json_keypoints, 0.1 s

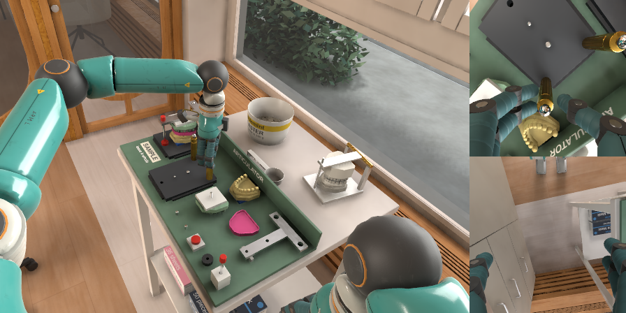R 436 -55 1081, 0 0 -100, 0 100 0, 126, tips 0 -75 146, 12 74 147, -12 74 147. L 496 494 958, 1 0 -100, 63 78 0, 22, tips 0 20 145, 12 -19 146, -12 -19 147. Camera 238 -143 1553, 35 68 -65, 91 -40 7
{"right": {"points": [435.7, -54.8, 1200.7, 435.9, -127.8, 1080.6, 435.9, 18.3, 1080.7], "thumb": [0.0, -74.9, 145.6], "index": [11.5, 73.6, 146.7], "middle": [-11.5, 73.6, 146.7]}, "left": {"points": [495.4, 493.8, 1078.3, 509.4, 509.9, 958.4, 483.3, 477.6, 958.2], "thumb": [0.0, 19.6, 145.2], "index": [11.5, -18.5, 146.2], "middle": [-11.5, -19.5, 146.7]}}

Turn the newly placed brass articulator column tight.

{"right": {"points": [435.7, -54.8, 1200.7, 435.9, -127.8, 1080.6, 435.8, 18.3, 1080.7]}, "left": {"points": [494.5, 495.0, 1078.1, 498.6, 515.3, 958.1, 491.7, 474.1, 958.2], "index": [11.5, -18.6, 146.2], "middle": [-11.5, -20.1, 146.7]}}
